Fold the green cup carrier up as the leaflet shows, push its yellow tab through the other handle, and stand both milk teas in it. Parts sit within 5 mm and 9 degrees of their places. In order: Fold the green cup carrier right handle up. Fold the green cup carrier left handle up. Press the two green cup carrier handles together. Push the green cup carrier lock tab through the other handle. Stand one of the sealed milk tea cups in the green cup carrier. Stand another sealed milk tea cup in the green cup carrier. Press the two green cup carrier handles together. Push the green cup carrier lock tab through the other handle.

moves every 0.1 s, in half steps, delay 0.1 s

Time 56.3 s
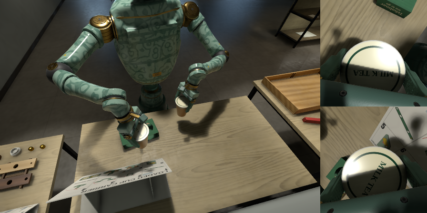C550 R471645328533594490472499404091e391595372 L520666385471594481446500584090e585628449

B469469466
B471471468
B474473471
B477476475
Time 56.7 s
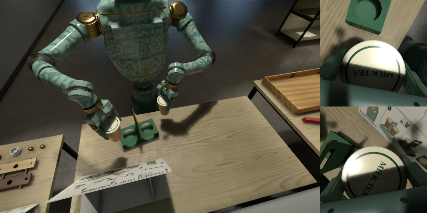C550 R441645336532594487463499407091e366595388 L496666389470594484454500589090e566628446

B480480478
B483484482
B487487486
B492491491
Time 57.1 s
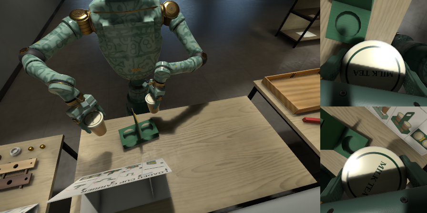C550 R425645342531594485458499409091e352595398 L482666392469594486459500591090e555628445

B496496495
hold
hold
hold
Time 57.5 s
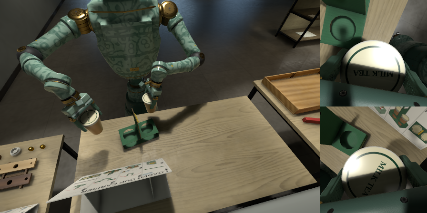C550 R423645343531594485458499409091e350595399 L480666392468594486460500592090e554628445

hold
R499498505500498500500
R505510520500484500500
R513522537500470500500
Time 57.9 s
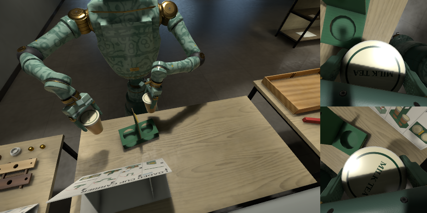C550 R423646345531594486462499408091e350595400 L480666392469594486460500592090e554628445

R513530546500464500500
R512530547500462500500
R512530547502462499500
R514530547502462499500
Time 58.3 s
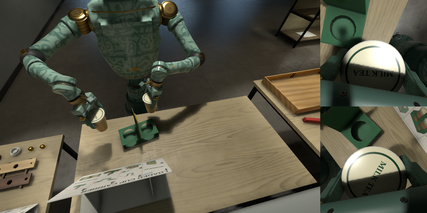C550 R426653354534594495488499401091e349599401 L480666392469594486460500592090e554628445

R514530547500462500500
R513530548500462500500
R512530547500462500500
R512530547501462502500
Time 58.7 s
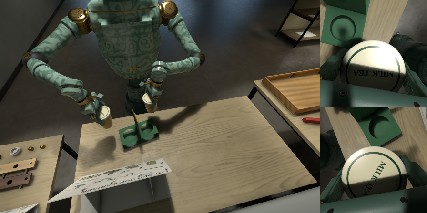C550 R429659363534594505515499401091e350604402 L480666392469594486460500592090e554628445

R512530547501460502500
R512528544502464499500
R507516528502478499500
R502504511500492500500
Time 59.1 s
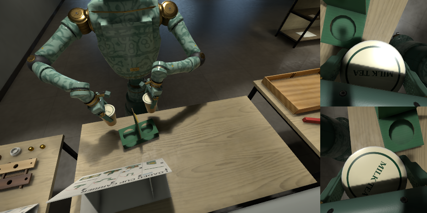C550 R431666371532594513538500408091e352607402 L480666392469594486460500592090e554628445

hold
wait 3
R499496503
R499494503
hold
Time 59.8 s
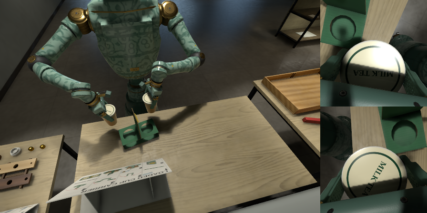C550 R431666371532594513539500408091e352607402 L480666392469594486460500592090e554628445

hold
hold
R522506478 L503504470
R543514455498500501500 L504512440
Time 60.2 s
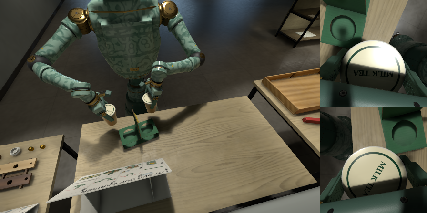C550 R432666370532594513538500408091e353608401 L480666390469594486460500592090e553628444

R557518443499498503500 L507518421
R557518443498500504500 L506516420
R556516446497500502500 L504514425499500498500
R552514450497500502500 L500512430
